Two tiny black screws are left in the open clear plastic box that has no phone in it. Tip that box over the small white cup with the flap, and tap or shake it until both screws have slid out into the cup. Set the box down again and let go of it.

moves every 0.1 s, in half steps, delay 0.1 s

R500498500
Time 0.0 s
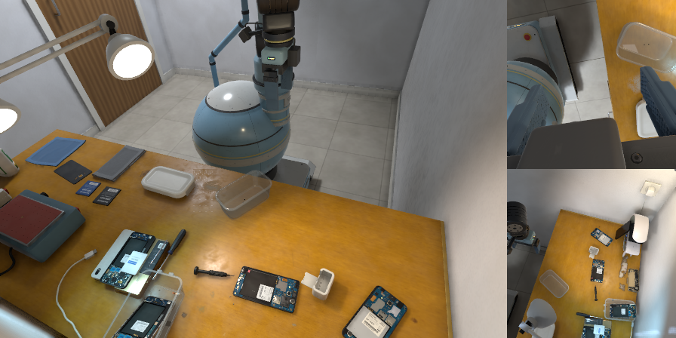C544 R507588406500600500461500408094e508477504

R494504498500510500500
R484518497500524500492
R473536495498544499500
R463552491500564497486
R455564487498578496500
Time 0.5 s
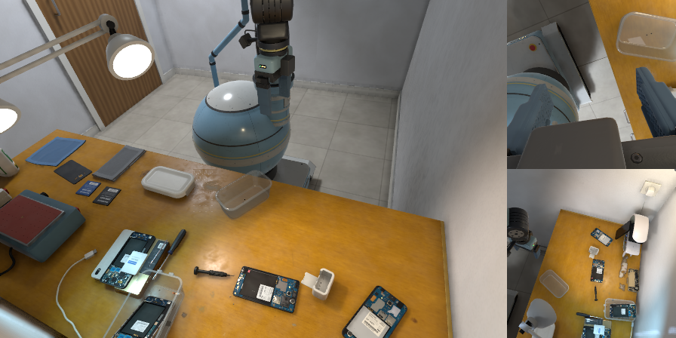C544 R502595404501600500436500424077e507479499

R454568486497586495480
R455568487494588495500
R458568487491588495483
R461566487488588495500
R464564487486588495493
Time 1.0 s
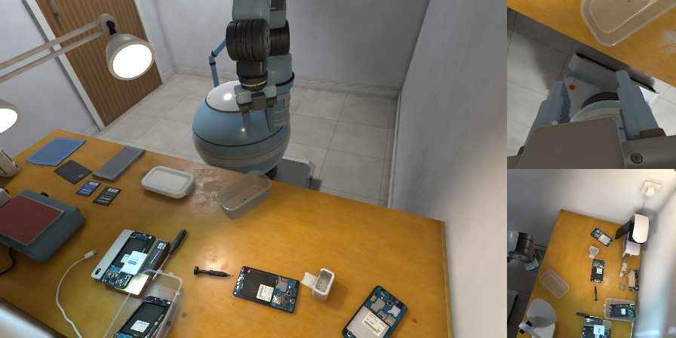C544 R490614401503600492400502493046e508483488

R465562488481588497500
R465560488482588500500
R470556489479584503500
R473554492479580506500
R478542494483566507500
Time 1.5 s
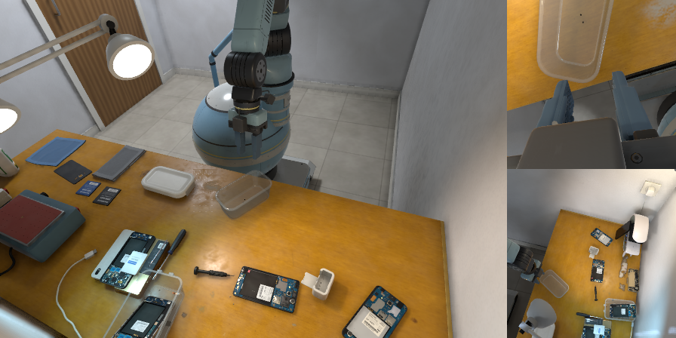C544 R482630398490597477424508564041e516489478

R484530494488546508500
R489514498492526506500
hold
R499498502
R503498500500500500500
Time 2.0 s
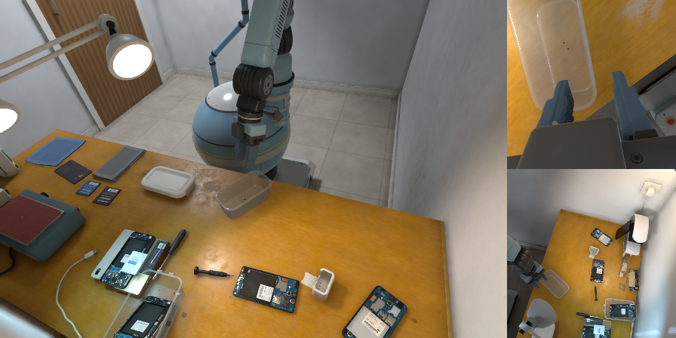C544 R480635397481595474440509579041e524492474

R500498500
R497500497
R491510492496500505500
R486522485492500509493
R480536477488502516500
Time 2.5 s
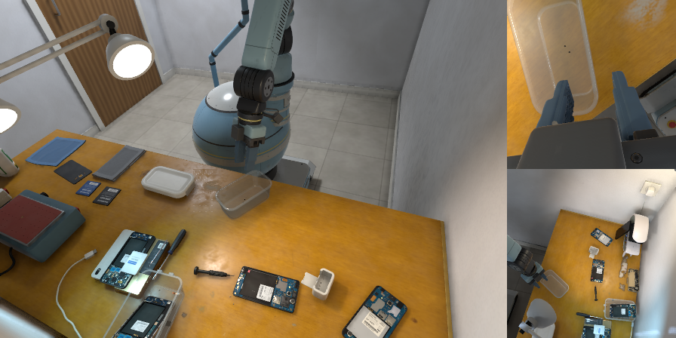C544 R478637395478593472440510579041e525494471

R474546472483504522500
R477554475480502525500
R477552480483502522495
R485542487488502514500
R492530493
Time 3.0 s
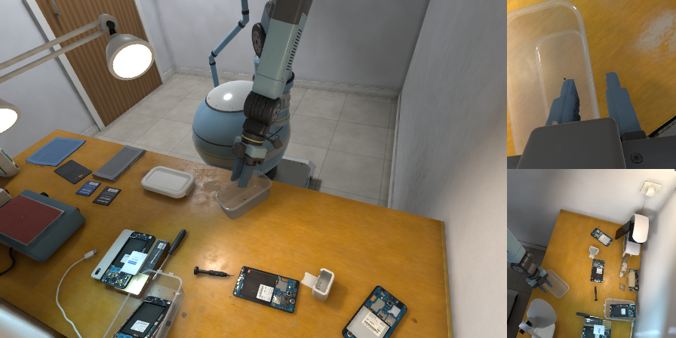C544 R473650389461583460440510579029e534507458

R497514500499500502500
R500504500
hold
R498496499500500500493
hold
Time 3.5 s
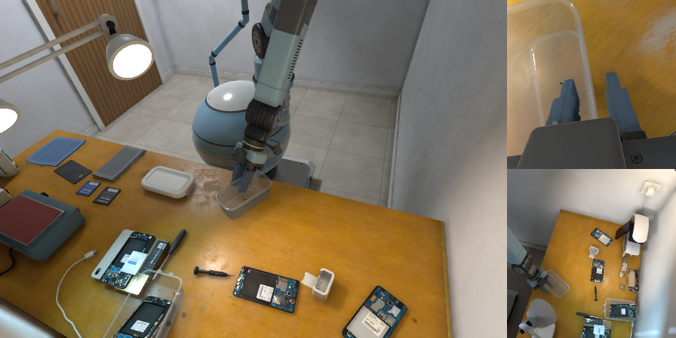C544 R473652389460583460440510579029e535509456

hold
R499498502500500500493
hold
R500498500500500500494
hold
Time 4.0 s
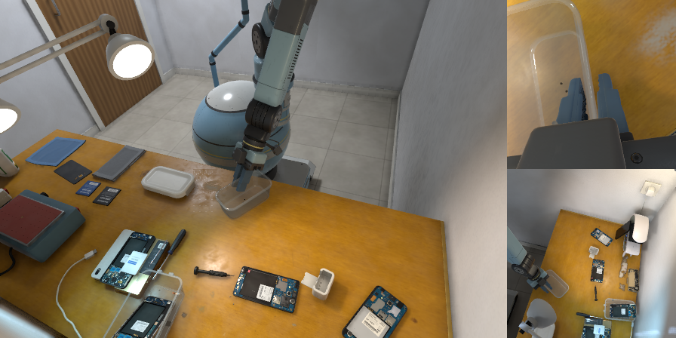C544 R473652389460583460440509579012e535509456

R500498500500500500496
hold
R499498502500500500496
hold
hold
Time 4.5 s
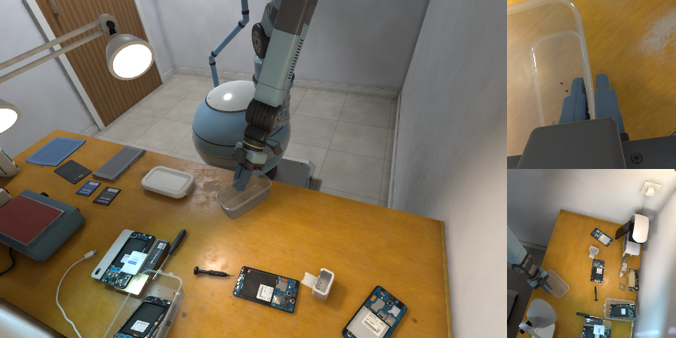C544 R473652389460583460440509579011e535509456

hold
hold
hold
R500496500
hold
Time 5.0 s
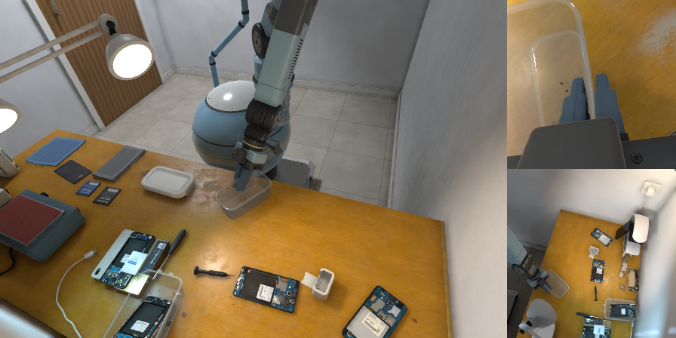C544 R473652389460583460440509579011e535509456

hold
R499494502
R499478502498500499500
R498458499498498499500
R492442493507482498500
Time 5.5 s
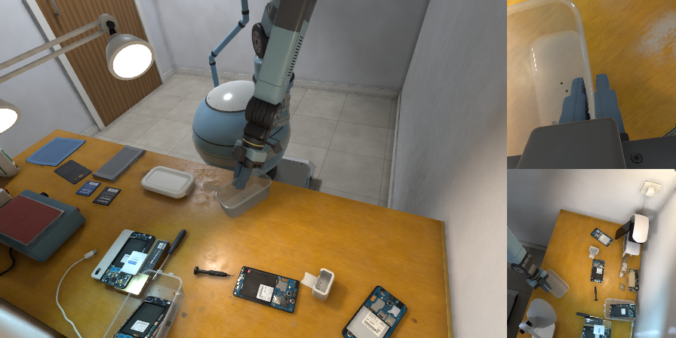C544 R472648389461583459439510579011e534506459

R486434485517464499500
R479432479527454503500
R484438470533450505500
R490446460536450510500
R495450448536450513500
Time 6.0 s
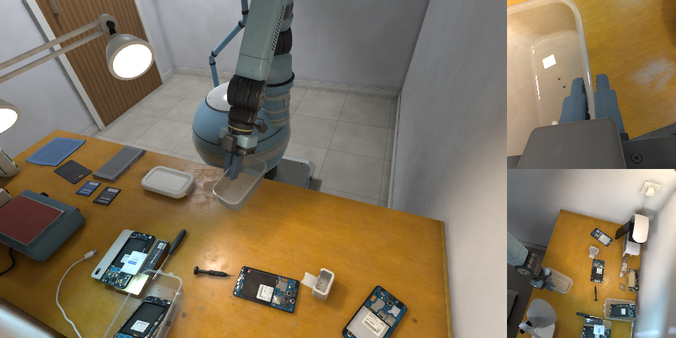C544 R469632383473591468414491549011e520497467

R507454434536450516500
R514454427534450519500
R527460417531450525500
R534462410526450528500
R544468405519450533500
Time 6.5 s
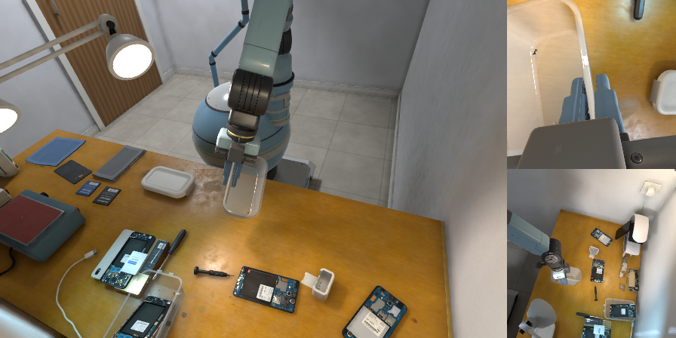C544 R474622363466592483406465500011e523504459

R546470405511450536500
R556476406504448538500
R558478410498448538500
R561484415491448537500
R561488418485448535500
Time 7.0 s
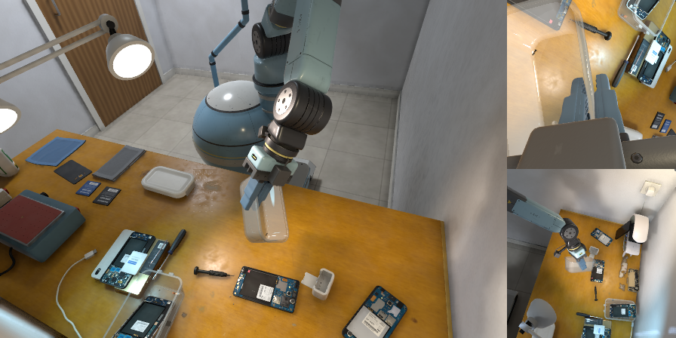C544 R489616336447576462437435458011e540514453

R562492424481448534500
R565498429481448534500
R567506433482452532500
R564514439485458529500
R551520457488470519500
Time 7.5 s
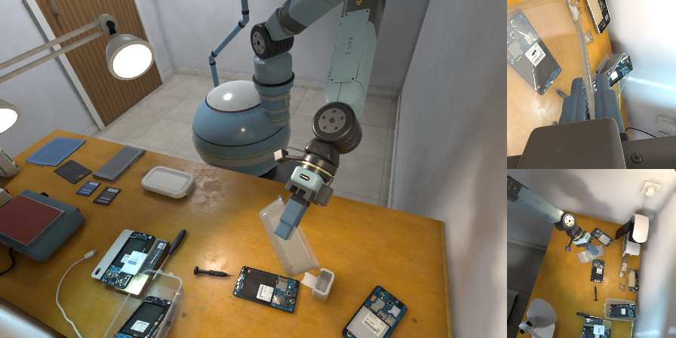C544 R505617320450555433476417450011e565531451

R534522474495484509500
R512512489497494503500
R500504497
hold
hold
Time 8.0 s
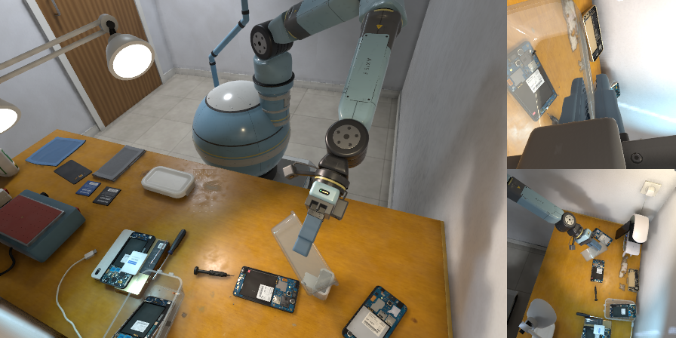C544 R509621316453551428483415450011e572539451

hold
R503510503496500507500
R508520507493502517500
R513524506491502522500
R509514505491500519500
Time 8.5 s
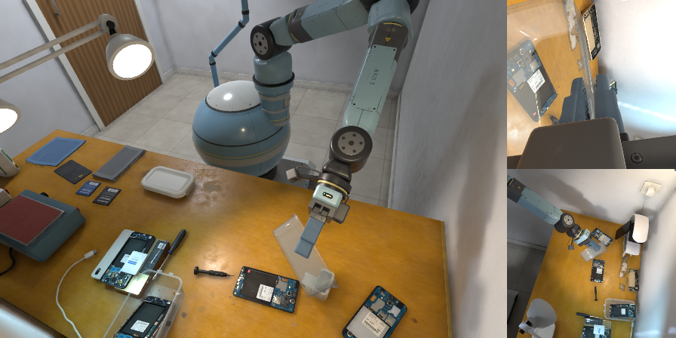C544 R511625317447542426493411454011e583553452

R505510504494500513500
R505504504495500509500
R508498507492500515500
R516496509491500522500
R522494511489500525500
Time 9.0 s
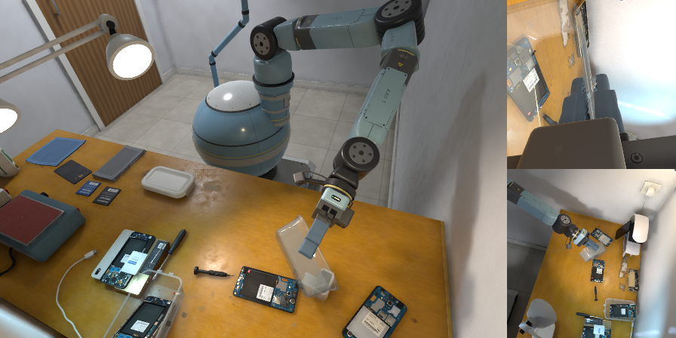C544 R514626318443532424504409459011e596572456

R518490513490502523500
R516494506490500520500
R508494499491500519500
R510496504494500516500
R516494512494500513500
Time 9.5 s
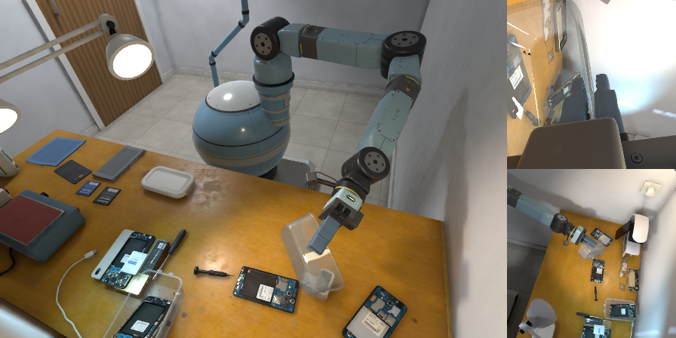C544 R517625320439515423520408466011e604594462

R512496508494500513500
R507498498494500513500
R507496504494500513500
R514496512494500513500
R512498508495500514500
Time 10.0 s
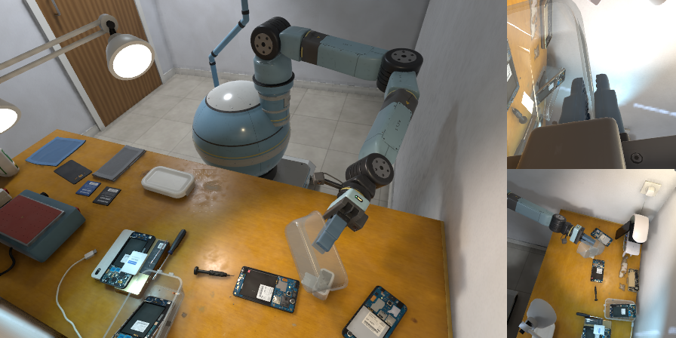C544 R521625322438504422531410471011e607608466

R504498498495500514500
R509498502494500513500
R514498512494500513500
R512498511494500513500
R503498503495500509500
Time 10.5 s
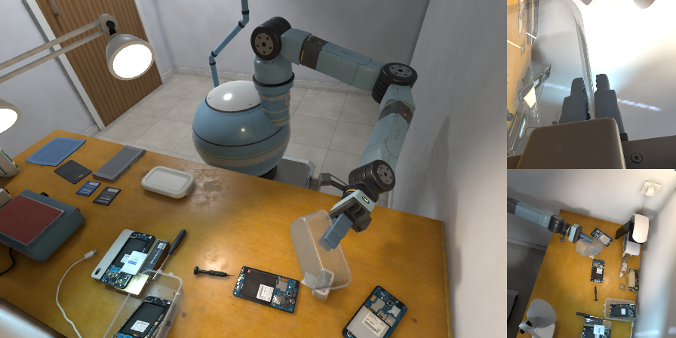C544 R524625323438492422542413475011e607621469

R501498498496500505500
hold
hold
hold
hold
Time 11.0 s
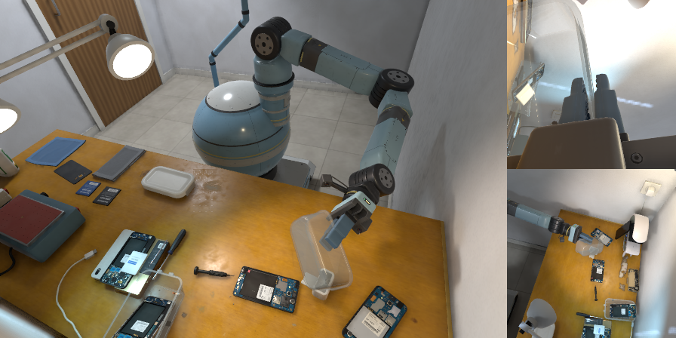C544 R524625323438490422544413476011e606624469

hold
R497494500
hold
R497496500
hold
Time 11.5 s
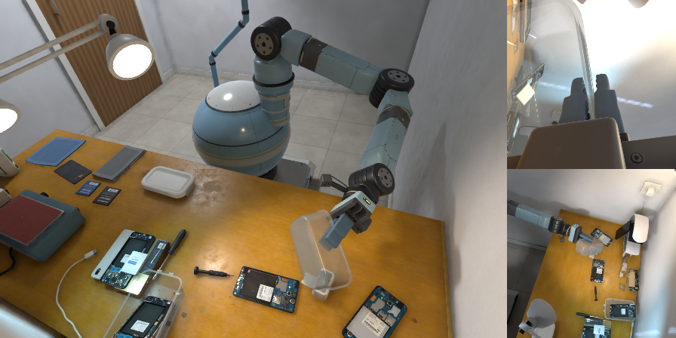C544 R524625323438490422544413476011e606624469

hold
hold
R493492496504500493500
R484488494510500482500
R471478493514502472500
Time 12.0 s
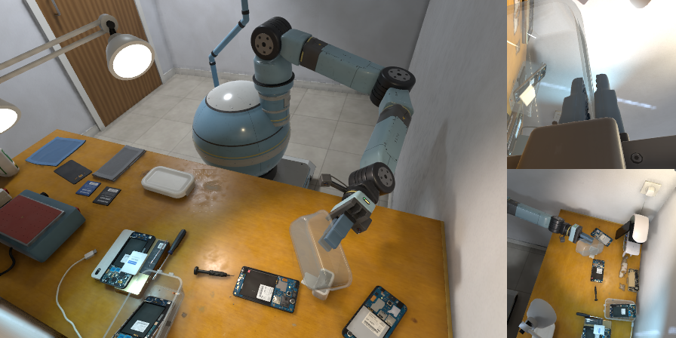C544 R522624322438496422539412474011e606617468

R466472494515502465500
R462468498515504462500e480328469
R458470503513506464500e464326471
R455472509513510464500e447324472
R450476515513516464500e430326473
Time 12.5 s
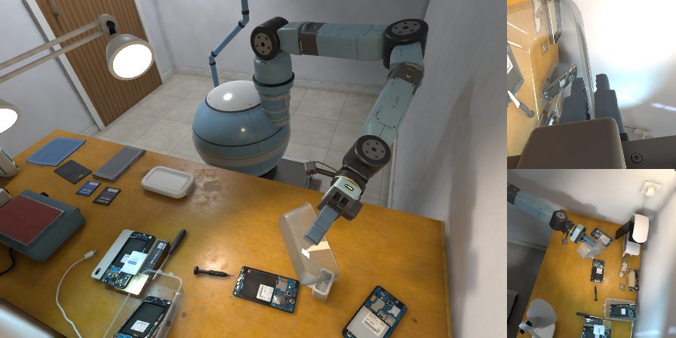C544 R512617322437525426508408462011e600574460

R452480519515520462500e418336475
R448486523514524459500
R444490531517530456500
R439494539517536454500
R436498548515538449500
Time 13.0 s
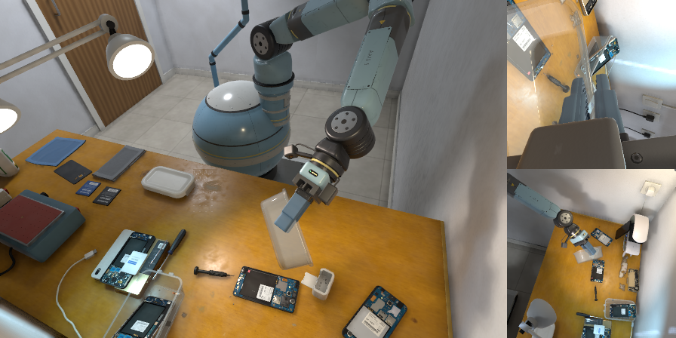C544 R497615330438561451459421454011e573535454

R434504557512542450500
R433506567511544451500
R437512578508548454500
R435514589506552457500
R440520596500554457500
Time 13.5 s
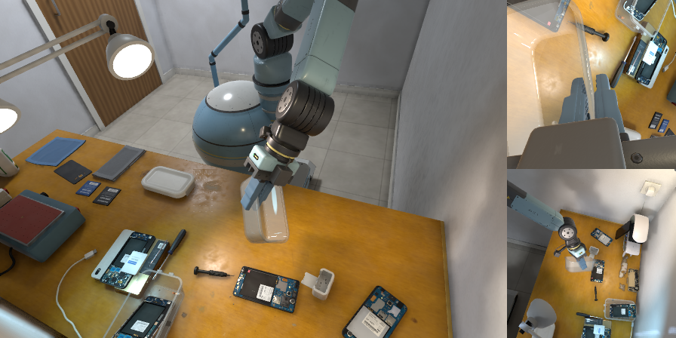C544 R482617347452585476419447473011e545516453

R443524601492554461500
R450530602484554464500
R457534601475552468500
R466538593468552472500
R479540585466552478500
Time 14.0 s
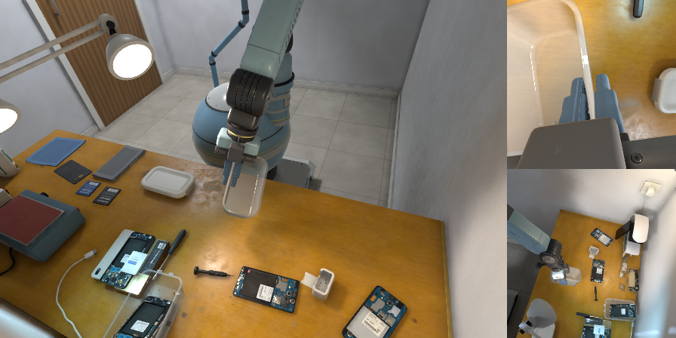C544 R470626373471593478406476523011e530502462

R490544571465552482500
R498546560462552485500
R509550545462554488500
R515552534463554494500
R517558523470546498500
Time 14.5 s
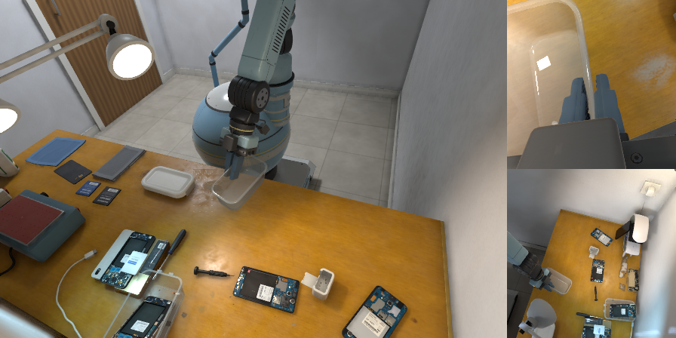C544 R471639387467586461428503569011e529500465

R512562516482534500500
R506554508493520499500
R505538504
R502520501
hold
